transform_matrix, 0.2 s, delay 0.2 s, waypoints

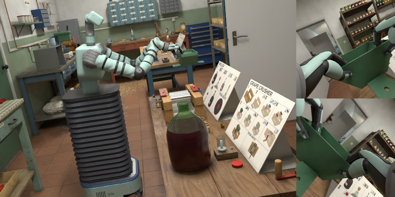R 661 -35 1061, 42 1 -91, 91 -2 42, 0, tips 13 32 104, 20 45 105, 5 45 105. L 663 96 1063, 37 -42 -83, -91 2 -42, 0, tips 13 -30 105, 20 -45 106, 6 -41 106. Base. Camera 353 -2199 1409, 1 96 -27, 99 -6 -15
right matrix: 0.011 0.905 0.425 0.661 1.000 -0.016 0.007 -0.035 0.013 0.424 -0.905 1.061; gripper: 0.000; thumb: 0.013 0.032 0.104; index: 0.020 0.045 0.105; middle: 0.005 0.045 0.105
left matrix: -0.191 -0.908 0.372 0.663 -0.907 0.017 -0.422 0.096 0.377 -0.418 -0.827 1.063; gripper: 0.000; thumb: 0.013 -0.030 0.105; index: 0.020 -0.045 0.106; middle: 0.006 -0.041 0.106
base: 0.000 0.000 0.000

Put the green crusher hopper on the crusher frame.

right matrix: 0.011 0.903 0.429 0.660 1.000 -0.018 0.012 -0.040 0.018 0.429 -0.903 1.063; thumb: 0.015 0.044 0.100; index: 0.019 0.038 0.102; middle: 0.005 0.039 0.102
left matrix: -0.193 -0.905 0.378 0.662 -0.908 0.020 -0.417 0.090 0.370 -0.424 -0.826 1.065; thumb: 0.012 -0.045 0.099; index: 0.018 -0.037 0.103; middle: 0.005 -0.037 0.104
base: -0.011 -0.069 0.000
